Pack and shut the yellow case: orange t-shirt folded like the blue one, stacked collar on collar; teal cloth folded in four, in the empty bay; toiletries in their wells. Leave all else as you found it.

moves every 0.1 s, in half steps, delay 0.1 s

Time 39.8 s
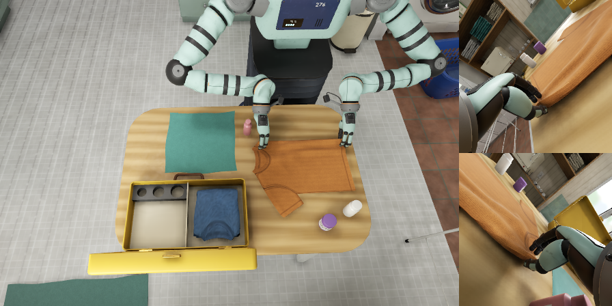C563 R530739383496597475503475403023t512522604i518557606m503557606e458690424 L605739386501597474497526597022t513479605i517444605m503444605e676693437

R500494507t501499500i500501500m500501500 L500494510t499500500i500498500m500498500
R500494510t500494500i500506500m500506500 L500494510502500501500t500506500i500493500m500493500
R499492512502500501500t500498500i500502500m500501500 L500494510504500501500t500501500i500499500m500499500
R499490512504500501500t500493500i500507500m500507500 L499490512t500506500i500494500m500494500
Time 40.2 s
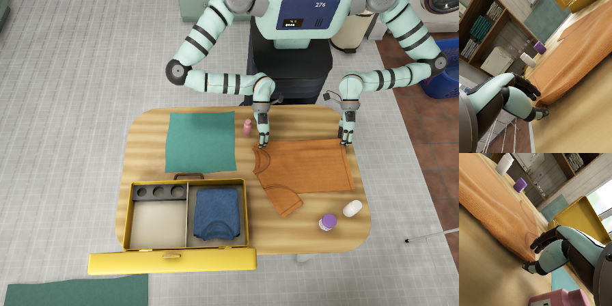C563 R530739385495597475503475403030t512518604i518561605m503561606e458690425 L605739387500597475497525597029t513481605i517440605m503440605e677693438

R499488512504500501500t500498500i500502500m500501500 L498486513503500499500t500502500i500499500m500498500
R501482513504500501500t500493500i500506500m500506500 L500482514504500501500t500507500i500493500m500493500
R501478513506500499500t500498500i500501500m500501500 L501478513504500501500t500502500i500499500m500499500
R499474509507500500500t500493500i500506500m500507500 L500474507507500500500t500506500i500494500m500494500
